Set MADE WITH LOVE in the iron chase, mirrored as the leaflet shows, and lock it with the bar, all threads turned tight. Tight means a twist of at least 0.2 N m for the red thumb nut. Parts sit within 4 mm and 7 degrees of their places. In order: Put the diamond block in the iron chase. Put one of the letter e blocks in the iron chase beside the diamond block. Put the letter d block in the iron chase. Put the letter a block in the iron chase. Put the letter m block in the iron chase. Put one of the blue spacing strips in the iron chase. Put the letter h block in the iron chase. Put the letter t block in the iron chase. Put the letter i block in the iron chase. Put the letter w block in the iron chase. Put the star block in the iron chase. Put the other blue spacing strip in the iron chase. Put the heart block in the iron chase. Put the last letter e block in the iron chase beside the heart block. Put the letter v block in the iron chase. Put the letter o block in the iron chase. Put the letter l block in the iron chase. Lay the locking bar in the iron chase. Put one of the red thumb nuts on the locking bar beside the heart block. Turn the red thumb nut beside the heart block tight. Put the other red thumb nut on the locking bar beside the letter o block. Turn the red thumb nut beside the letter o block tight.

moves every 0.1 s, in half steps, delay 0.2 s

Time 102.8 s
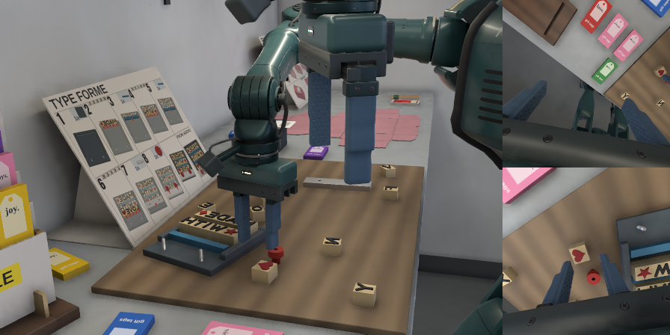C517 R501590444499600499415499552040e524517514 L522537375500600500485500599110e575482322

R500500500
R500504500
R503518497
R506534496
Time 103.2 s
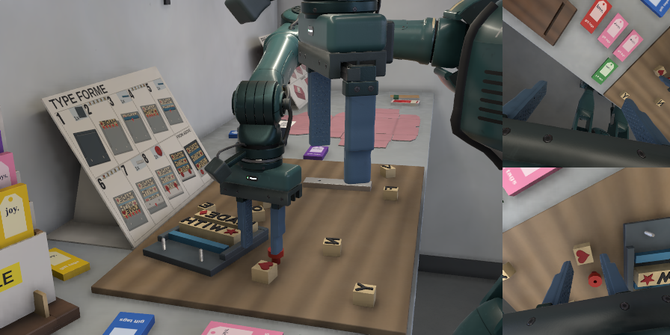C517 R502590443499600499413499548040e524518513 L522537375500600500485500599110e575482323

R505538498
R501532498
R500520500
R500510500500500500478
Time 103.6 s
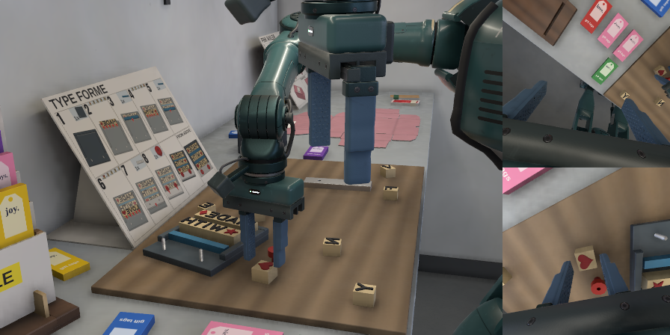C517 R503596442499600499413499549040e523521512 L522537375500600500485500599110e575482323

R500502500
hold
hold
R500496500
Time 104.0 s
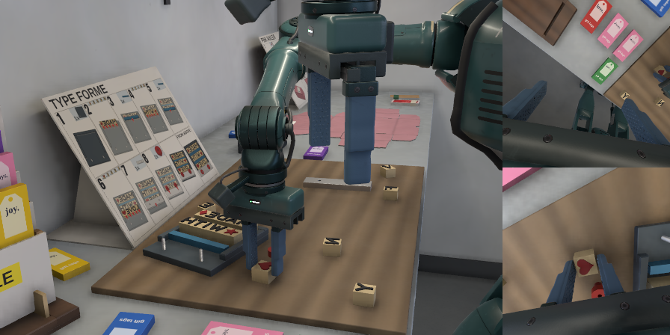C517 R503599442499600499413499549028e523523512 L522537375500600500485500599110e575482323

R500474500
R497452501500498500500
R483442510500480500500
R467448521501456498500
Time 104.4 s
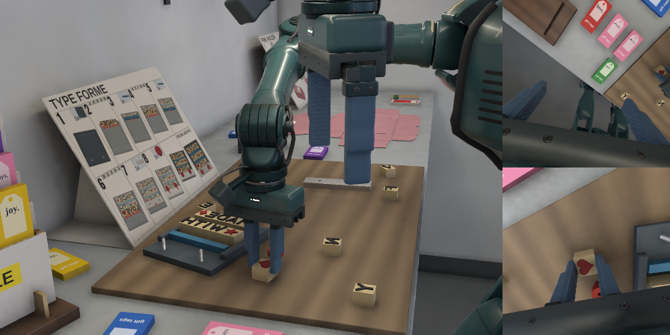C517 R503597442499600499413499549027e523522512 L522537375500600500485500599110e575482323

R450464533501430498500
R436484541500412500500
R427496546500402500500
R427502546500398500500
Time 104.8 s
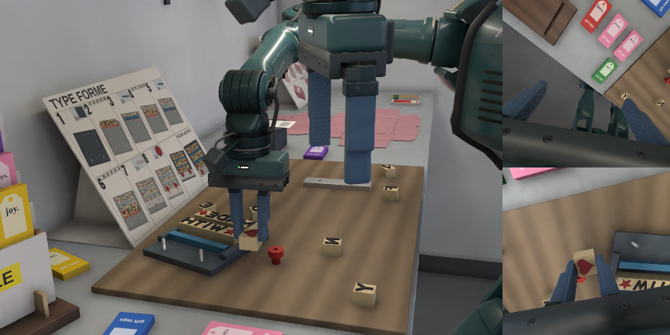C517 R496586446500600499402500520027e524518515 L522537375500600500485500599110e575482323

R430502545499398502500
R430502545501402503500
R444512536502422501500
R462520523502444501500
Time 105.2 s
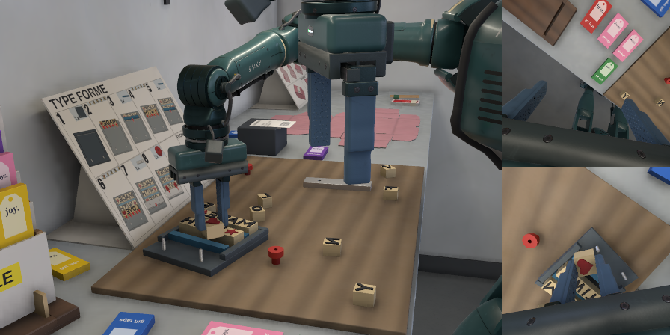C517 R481586456500600498414499449027e524521517 L522537375500600500485500599110e575482323

R482514512499470502500
R494504504500490500500
R500500500500498500500
R501500498
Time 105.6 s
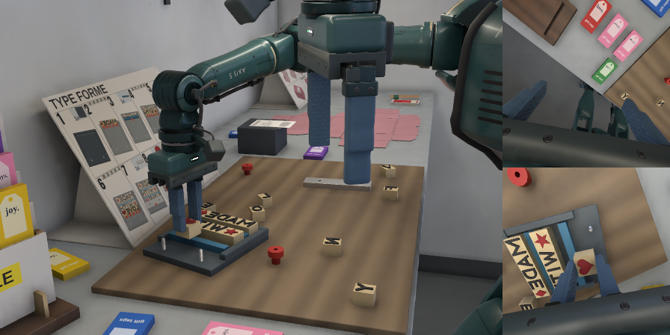C517 R472588461499600499443499418027e524524516 L521537375500600500485500599110e575482323

R500502500
R500510500
R501522498
R502528496
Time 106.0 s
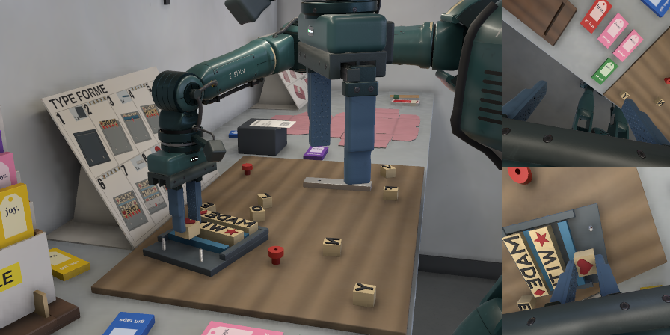C517 R472588462499600499444499417027e524524516 L522537375500600500485500599110e575482323

R503530499
R504522506
R506510511
R509504515
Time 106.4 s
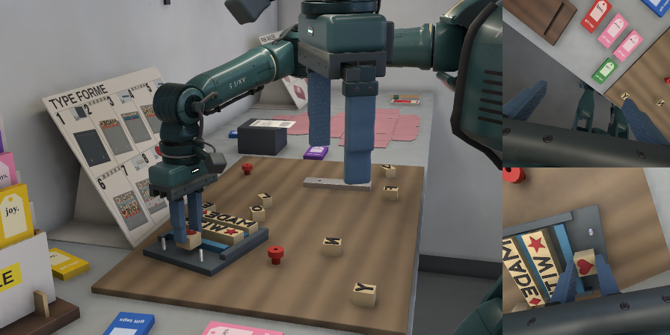C517 R472594461499600499444499417027e524527515 L522537375500600500485500599110e575482323

R509502515
R508500512
R505498509
hold
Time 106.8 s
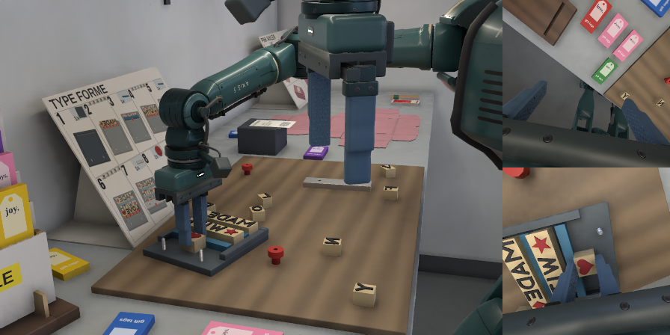C517 R474596464499600499444499417027e525527518 L522537375500600500485500599110e575482323

R497500501
R485500509
R471500518
R462500525
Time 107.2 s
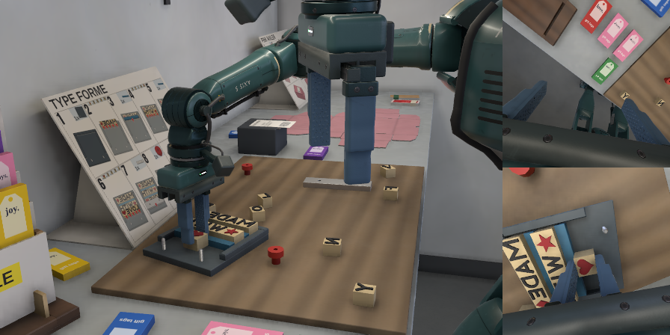C517 R474595465499600499444499417027e525527519 L522537375500600500485500599110e575482323

R459502526
R472502521
R487502512
R494500504
